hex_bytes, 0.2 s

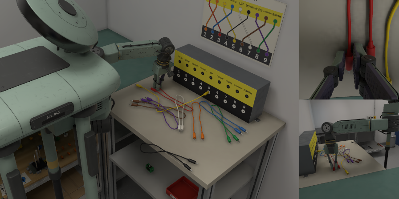R 77 977 1519, -10 99 13, -80 -1 -60, 12. Base. Camera 997, 2 58 82, 100 -3 0

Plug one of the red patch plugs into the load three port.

8127ED6E88218038E0FFF800800800
